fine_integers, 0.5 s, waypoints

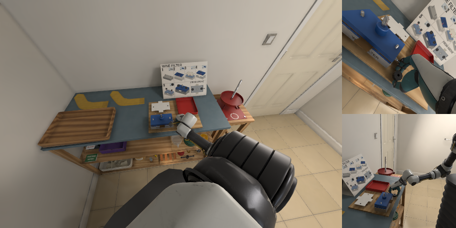R 375 -417 831, -1 0 -100, 90 -44 0, 30, tips 15 24 124, 24 70 125, 6 70 125, -10 43 56, -22 42 51. Base. Head -41 50. Camera 49 -55 1539, 49 -42 -77, -65 -76 0
37524,-41679,83080,-26656,-16596,91,3041,1529,2425,12425,2407,6962,12522,585,6971,12505,-1017,4256,5554,-2218,4224,5074,0,0,0,-7106,8679

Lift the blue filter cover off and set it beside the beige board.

37487,-41639,83027,-26654,-16600,84,4450,1529,1735,12432,2407,7662,12522,585,7671,12505,-1008,4105,6201,-2178,3981,5651,-10,-3,-4,-7104,8679
